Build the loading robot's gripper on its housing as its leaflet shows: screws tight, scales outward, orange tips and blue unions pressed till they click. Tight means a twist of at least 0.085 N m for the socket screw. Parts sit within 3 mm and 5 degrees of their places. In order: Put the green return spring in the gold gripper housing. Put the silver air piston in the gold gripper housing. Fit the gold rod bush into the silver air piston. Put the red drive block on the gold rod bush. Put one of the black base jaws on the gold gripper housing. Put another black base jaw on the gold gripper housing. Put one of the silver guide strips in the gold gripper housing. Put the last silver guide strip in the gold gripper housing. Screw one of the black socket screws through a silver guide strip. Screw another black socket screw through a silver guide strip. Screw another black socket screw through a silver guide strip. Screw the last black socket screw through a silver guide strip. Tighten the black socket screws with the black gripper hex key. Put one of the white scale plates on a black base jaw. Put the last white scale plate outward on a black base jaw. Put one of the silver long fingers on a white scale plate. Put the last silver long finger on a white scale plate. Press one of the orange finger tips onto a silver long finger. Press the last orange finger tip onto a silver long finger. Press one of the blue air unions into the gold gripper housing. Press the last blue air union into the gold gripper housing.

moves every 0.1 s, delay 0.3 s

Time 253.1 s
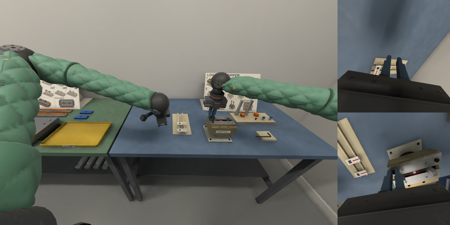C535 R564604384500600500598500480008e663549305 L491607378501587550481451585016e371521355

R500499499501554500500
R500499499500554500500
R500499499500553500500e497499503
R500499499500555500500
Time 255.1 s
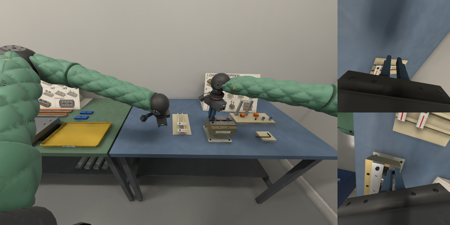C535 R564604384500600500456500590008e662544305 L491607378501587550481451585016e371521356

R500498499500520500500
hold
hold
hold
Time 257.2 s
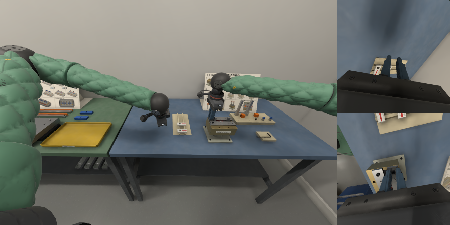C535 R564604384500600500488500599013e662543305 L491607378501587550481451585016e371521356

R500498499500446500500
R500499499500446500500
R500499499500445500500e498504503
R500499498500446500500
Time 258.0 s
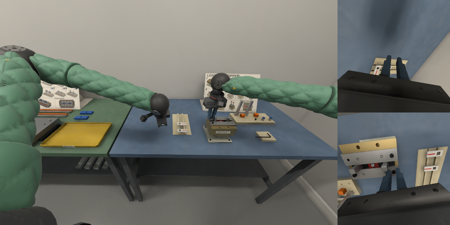C535 R564604384500600500402500480013e663546305 L491607378501587550481451585016e371521356

R500499499500446500500
R500499499499446500500
R500498499499446500500e498504503
R500499499500446501500
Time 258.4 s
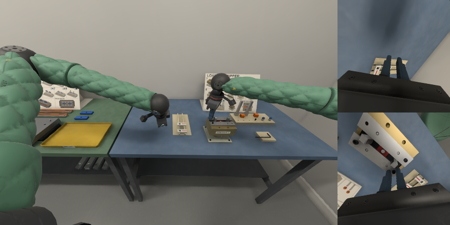C535 R564604384500600500449500414013e663548305 L491608378501587550481451585016e371522356

R500499499500446501500
R500499499500445500500e498504503
R501498499500446500500
R500498499500446500500
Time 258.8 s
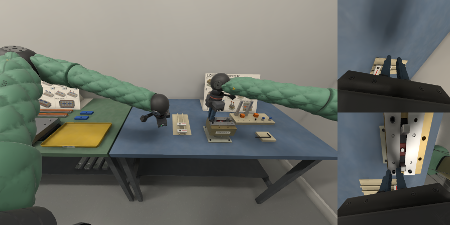C535 R564604384500600500529500404013e663549305 L491608378501587550481451585016e371522356

R500499498500447500500
R500499499500447500500e497501503
R500499499500446500500
R500498499500457500500
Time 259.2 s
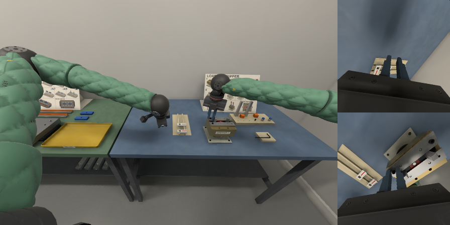C535 R564605384500600500591500458013e663551305 L491608378501587550481451585016e371522356

R500497499500479500500
hold
hold
R501499499500500500486
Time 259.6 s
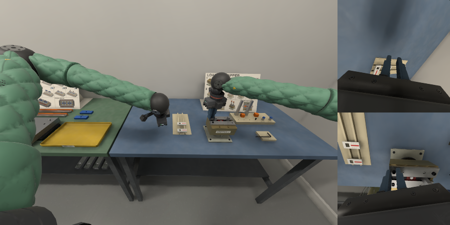C535 R564603384500600500597500526013e663549305 L491607378501587550481451585016e371521355

hold
hold
hold
hold
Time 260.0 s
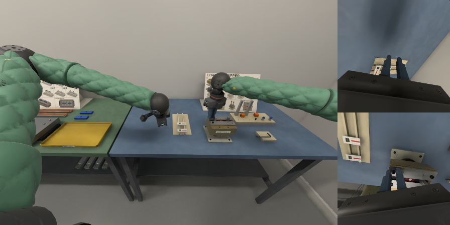C535 R564604384500600500594500535009e663549305 L491607378501587550481451585016e371521356

hold
R500499499500504500500
R500499499500523500500
R500499499500544500500
R500499499500552499500e498500503
R500499498500554499500
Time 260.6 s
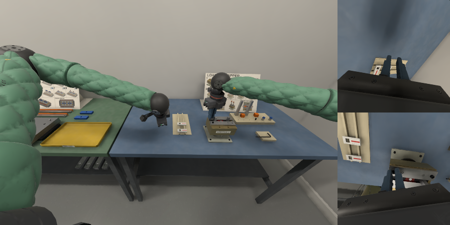C535 R564603384500600500594500533008e663550305 L491607378501587550481451585016e371521356

R500499499501554500500
R500499499501554500500e497500503
R500499499500553500500
R500499499500555500500
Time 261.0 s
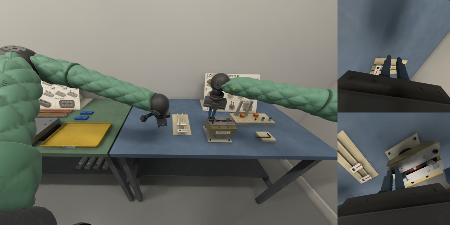C535 R564604384500600499592499461008e662550305 L491608378501587550481451585016e371522356

R500499499501554500500e497499503
R500499499501555500500
R500499499501554500500
R500499499500554500500
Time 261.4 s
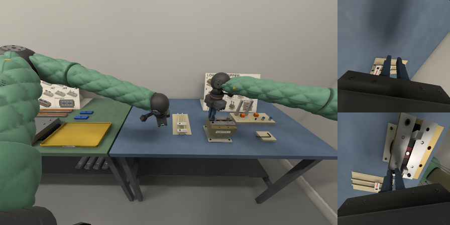C535 R564604384500600499543499410008e663548305 L491607378501587550481451585016e371521356

R500499499500553500500e497498503
R500499499501553500500
R500499499501554500500
R500499499500554500500
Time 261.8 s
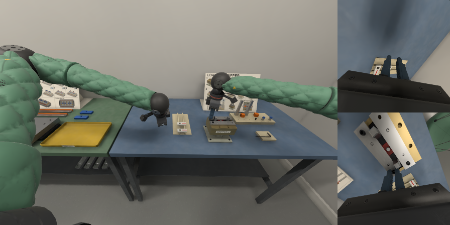C535 R564603384500600500452499412008e663547305 L491607378501587550481451585016e371521356

R500499499500554500500e498499503
R500499499500554500500
R500499499500555500500
R500499499500553499500
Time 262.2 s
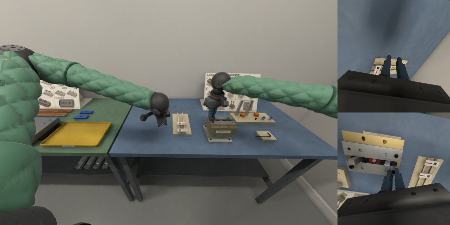C535 R564603384500600500403500476008e663546305 L491606378501587550481451585016e371521356

R500499499500554499500e496497504
R500499499501555500500
R500499499501554500500
R501499499500555500500
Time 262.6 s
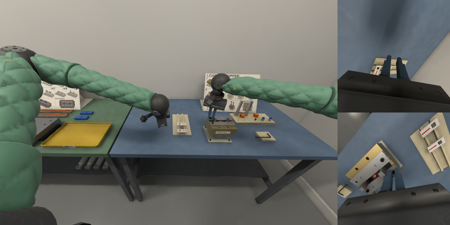C535 R564604384500600500416500555008e663546305 L491608378501587550481451585016e371522356

R500499499500554500500e496497504
R500499499500549500500
R500499499500532500500
R500499499500512500500
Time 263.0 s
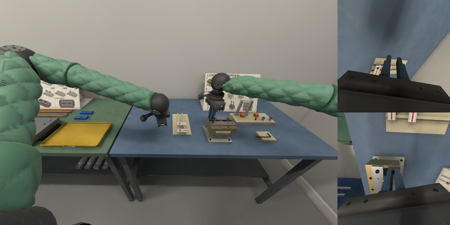C535 R564604384500600500486500599008e663544305 L491607378501587550481451585016e371521356

hold
hold
R500499499500500500510
R500499499500500500507
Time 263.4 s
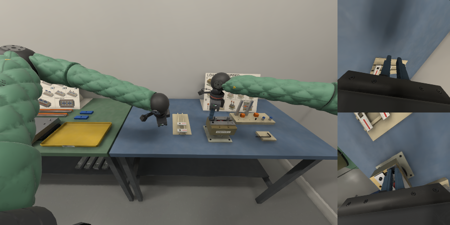C535 R564604384500600500532500595007e662542305 L491607378501587550481451585016e371521356

hold
hold
hold
hold
R501492498
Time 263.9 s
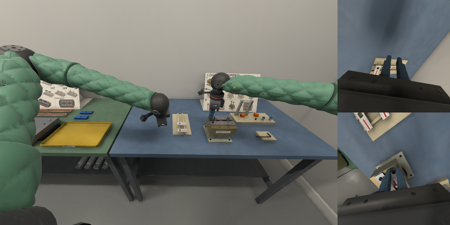C535 R564604384500600500533500594014e662542305 L491607378501587550481451585016e371521356

R501483499500498500500
R501471499500489500500
R502461499500477500500
R506457501500468500500
R511459502500463500500
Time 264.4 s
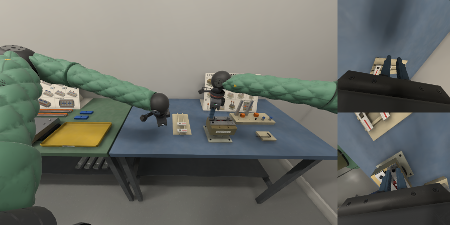C535 R564601384500600500532500595014e662541305 L491607378501587550481451585016e371521356

R517464503500462500500e502492496
R522470504500461500500e504494494
R526478505500461500500e505500494
R529483506500461500500e506503493
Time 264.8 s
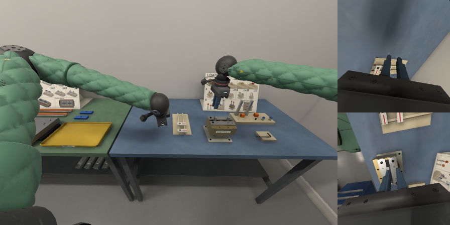C535 R567584384500600500488500599014e663535303 L491607378501587550481451585016e371521356

R529490506500461500500
R529496506500461500500
R529500506500461500500
R529502506500462500500
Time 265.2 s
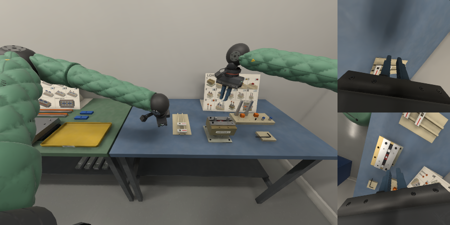C535 R577574387500600500434500575014e666533298 L491607378501587550481451585016e371521356

R528505506500462500500
R526506505500461500500e505509495
R526507505500461500500e504508496
R526508505500461500500e504510496
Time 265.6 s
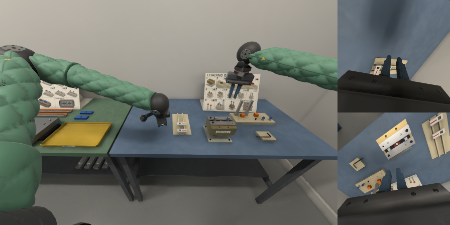C535 R589573390500600500405500532014e670537294 L491607378501587550481451585016e371521356

R524510505500461500500e502511499
R524510506501461500500e502511499
R524511505501461500500e502511499
R523511505500462500500e501510500
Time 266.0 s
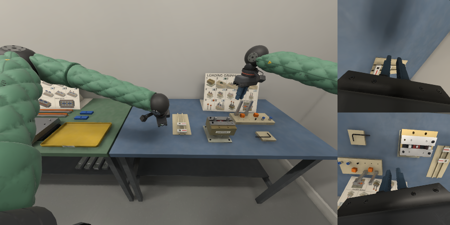C535 R602578393499600499406499466014e673541290 L491607378500587550481451585016e371521356

R523511505500462500500
R524512505500461500500
R524514505500461500500
R523514505501460500500
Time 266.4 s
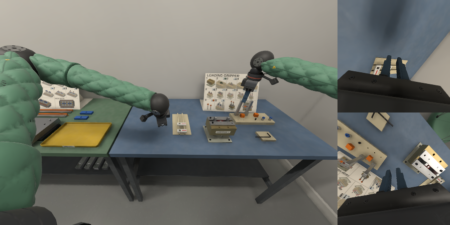C535 R613583396499600500441499419014e675544287 L491607378500587550482451585016e370521356

R523514505501461500500
R523515505500462499500e499506502
R523516505500461499500
R524516505500460500500
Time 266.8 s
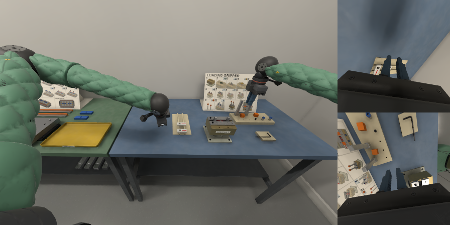C535 R624590398499600500497500400014e677549284 L491607378500587550482451585016e370521356

R525518505500462500500
R526519506500462500500
R526522506500461500500
R526523506500461500500e497508506
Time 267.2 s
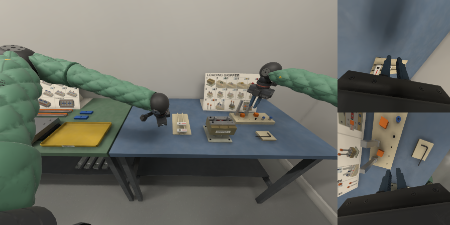C535 R635597401500600500554500416014e678551282 L491607378500587550481451585016e370521356

R526524505500464500500
R523523505501469500500
R517520503501476499500
R509513502500485499500
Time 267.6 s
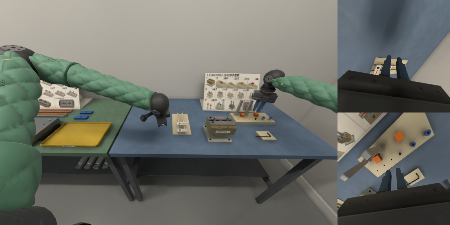C535 R647608404500600499592500461014e679555281 L491607378500587550482451585016e370521356

R503506500500493500500
hold
hold
hold
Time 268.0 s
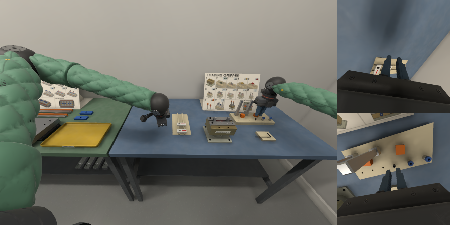C535 R655617406500600500600500496014e679558281 L491607378500587550482451585016e370521356

hold
hold
R498498500
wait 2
R498498499
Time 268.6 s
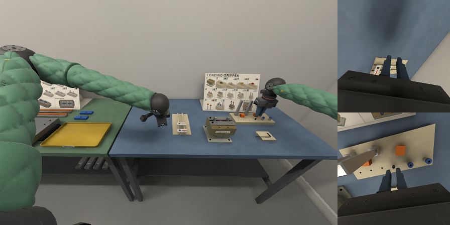C535 R655618406500600500600500498014e679559281 L491607378500587550482451585016e370521356

hold
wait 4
R500505500500500499503
R500513500
R500516500
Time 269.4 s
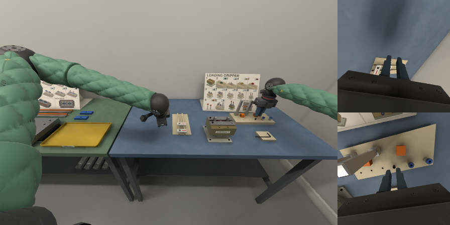C535 R655618406500600500600500498014e679559281 L491607378500587550482451585016e370521356

R499514500
R499508499
R499503499
hold
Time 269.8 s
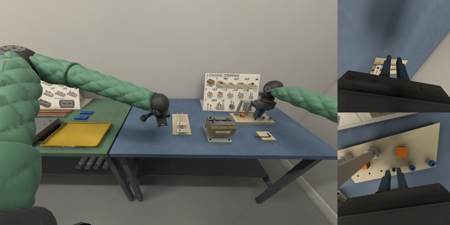C535 R655623406500600500600500498017e679561281 L491607378500587550482451585016e370521356

hold
hold
R499498499500500500482
hold
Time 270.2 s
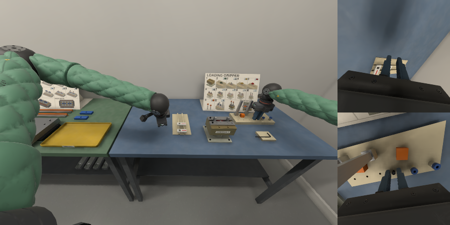C535 R655626406500600500600500498017e678562282 L491607378500587550482451585016e370521356

hold
hold
hold
hold
R499491499
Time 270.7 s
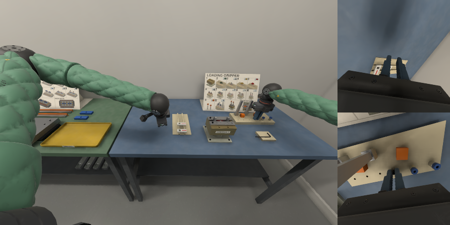C535 R655626406500600500600500498008e678562282 L491607378500587550482451585016e370521356

R498482499
R493471496500501500500
R485464492500502500500
R472465485500504500500
R460470479500506500500
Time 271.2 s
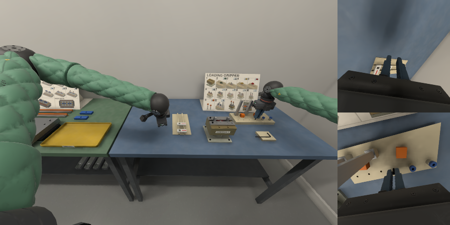C535 R655621406500600500600500497008e679561281 L491607378500587550482451585016e370521356

R456477476500508500500e501493500
R454479475500509500500e499493502
R454480475499509501500e498495504
R453482475499509501500e497497506
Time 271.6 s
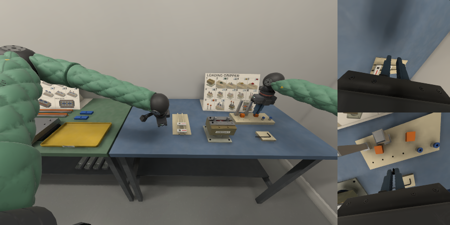C535 R642608399501600501600499490008e680556279 L491607378500587550481451585016e370521356

R452482474500509500500e496496507 Le503502502
R452484474500509500500e496496508
R451485474499509501500e494496511 Le503501502
R451487474499508501500
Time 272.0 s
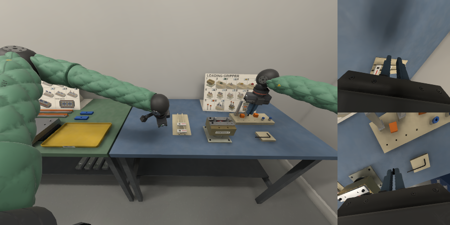C535 R622601389501600500597499476008e681554277 L491608378500587550482451585016e371522356

R454491476500507500500
R459494479500506500500
R473501485
R486506492499502501500
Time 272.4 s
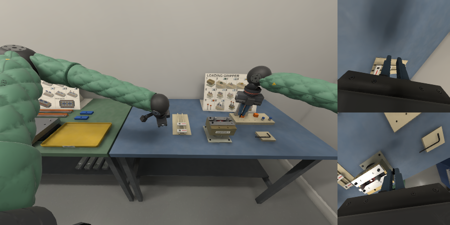C535 R601595378501600500593500464008e680550279 L491607379500587550482451585016e371521356

R494505496
hold
R500499499
hold
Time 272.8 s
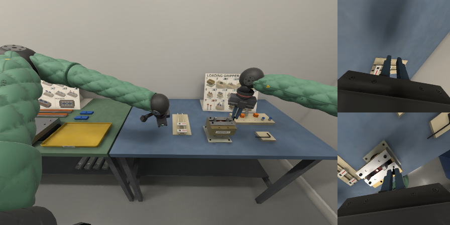C535 R591595373500600500592500460008e679551282 L491607379501587550481451585016e371521356

hold
hold
R500499499
hold
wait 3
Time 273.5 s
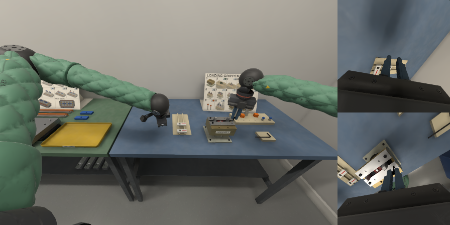C535 R591596372500600500591500460008e678551282 L491607379500587550481451585016e371521356

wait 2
R499504498
R499509498
R499508498501500500500
R499504499
R499503499
R499503499
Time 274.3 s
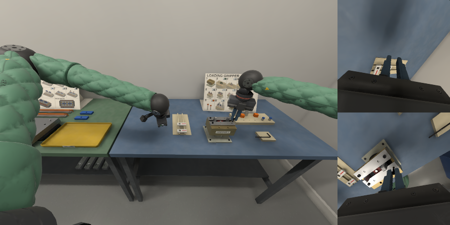C535 R591599372500600499591500460008e679552282 L491607379500587550481451585016e371521356

R499502499
hold
hold
hold
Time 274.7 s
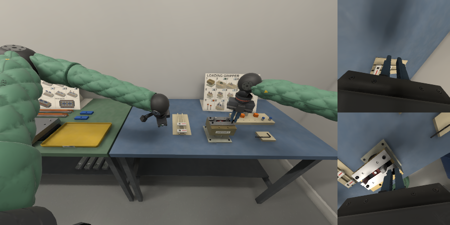C535 R591601372500600500591500459008e679553282 L491607379500587550481451585016e371521356

R500504499
R500509499e498504504
R500507499e498502504 Le502505502
hold
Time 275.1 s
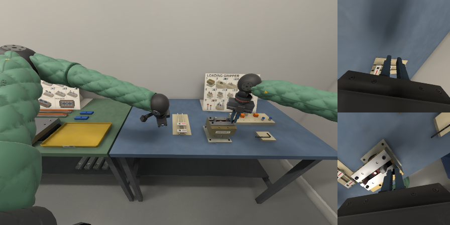C535 R591602372500600500591500460008e679554282 L491607379500587550481451585016e371521356

hold
hold
R499500499500522500500
R499500499500544500500
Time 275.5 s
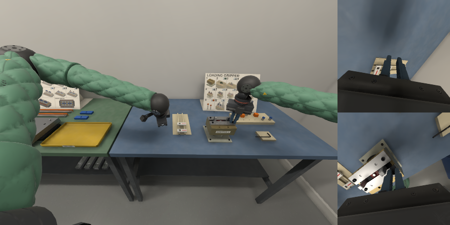C535 R591604372500600500591500460008e679553282 L491607379500587550481451585016e371521356

R500500499500551500500e497501505
R500500498500552500500
R500500498500552500500
R500500498500551500500e497501505 Le502504502
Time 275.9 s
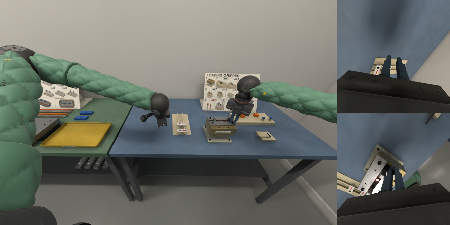C535 R591604372500600500567500425008e679554282 L491607379500587550481451585016e371521356

R500500498500552500500
R500500498500552500500
R500500498500551500500e496501506
R500500498500552500500
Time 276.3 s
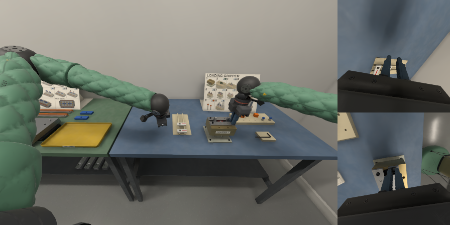C535 R591604372500600500504500400008e679554282 L491608379500587550481451585016e371522356

R500500498500553500500
R500500498500552499500e497501505
R500500498500553499500
R499500498500553500500
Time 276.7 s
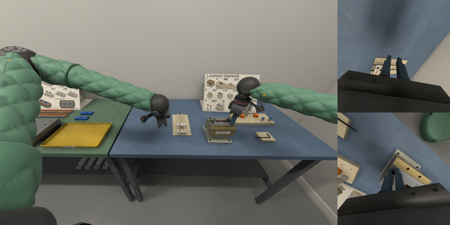C535 R591605372500600500425500434008e679554281 L491608379500587550481451585016e371522356

R499500498500552500500e497501505
R499500498500553500500
R499500498500552500500
R499500498500551500500e498500504 Le502503502
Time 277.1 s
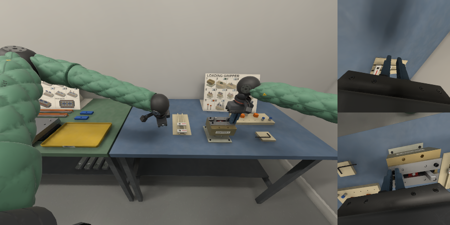C535 R591604372500600500400500508008e679554282 L491608379500587550481451585016e371522356

R499500498500553500500
R499500498500553500500
R499500498500552501500e498500503
R499500498500552501500 Le503502502
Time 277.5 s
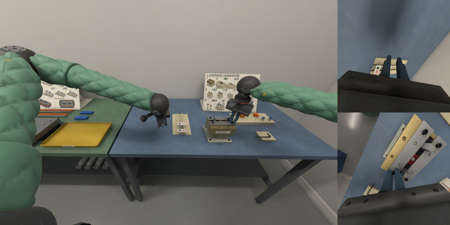C535 R591604372500600501436500577008e679552282 L491607379500587550481451585016e371522356

R499500498500552500500
R499500498499549500500
R499500498499529500500
hold
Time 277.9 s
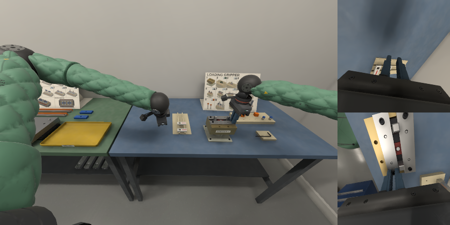C535 R591603372500600501511499599008e679550281 L491606379500587550481451585016e370522356

R499500498500501500500
hold
R499500498500500500510
R499500498500500500505
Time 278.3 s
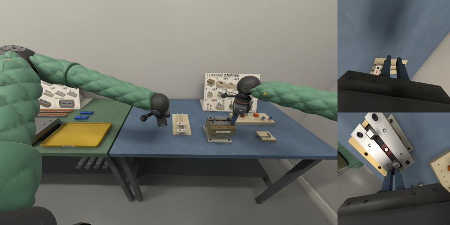C535 R591604372500600500545500589008e679550281 L491607379500587550481451585016e371521356

hold
hold
R499498499500496500500
R499497499500477500500
R500497500499458500500
